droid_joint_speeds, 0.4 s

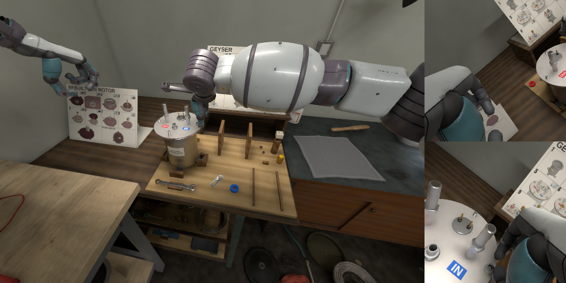R joints 124 17 -91 100 -121 80 -101, 741 157 232, 0 1 -100, 99 14 0, 2, tips 21 43 131, 27 75 135, 9 56 87. L joints 101 87 -49 109 89 -76 11, 634 513 370, 0 1 -100, -98 20 0, 16, tips 24 -33 133, 26 -83 135, 8 -55 93. Torso joints 416. Base. Head 11 40. Camera 228 14 578, 75 15 -64, 19 -98 0

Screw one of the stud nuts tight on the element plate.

[0.00, 0.00, 0.00, 0.00, 0.00, 0.00, 0.00, 0.96, -0.003, 0.002, 0.000, 0.000, 0.004, 0.000, 0.000, -0.002, 0.012, 0.00, 0.00, 0.00, 0.00, 0.00, 0.00, 0.00, 0.87, 0.000, 0.000, 0.000, 0.000, 0.000, 0.000, 0.000, 0.000, 0.000, 0.000, 0.000, 0.000, 0.000, 0.00, 0.00]
